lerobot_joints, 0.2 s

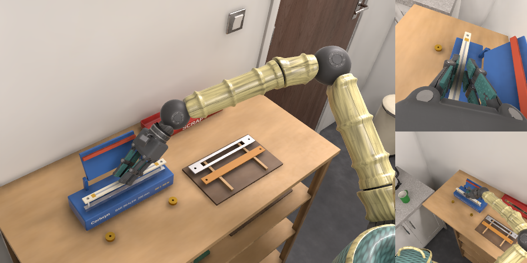R joints 130 29 53 99 -29 -30 142, 794 69 117, 23 70 -67, 95 -30 1, 19. Torso joints 462. Base. Camera 249 663 1054, 35 -64 -68, -83 -55 9
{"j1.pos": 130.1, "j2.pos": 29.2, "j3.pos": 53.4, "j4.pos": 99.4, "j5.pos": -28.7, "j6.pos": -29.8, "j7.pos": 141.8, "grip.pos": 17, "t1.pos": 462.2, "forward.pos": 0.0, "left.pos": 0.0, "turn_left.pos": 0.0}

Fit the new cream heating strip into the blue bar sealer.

{"j1.pos": 129.8, "j2.pos": 29.1, "j3.pos": 53.2, "j4.pos": 99.4, "j5.pos": -28.7, "j6.pos": -29.4, "j7.pos": 141.6, "grip.pos": 8, "t1.pos": 462.2, "forward.pos": 0.1, "left.pos": 0.0, "turn_left.pos": 0.0}
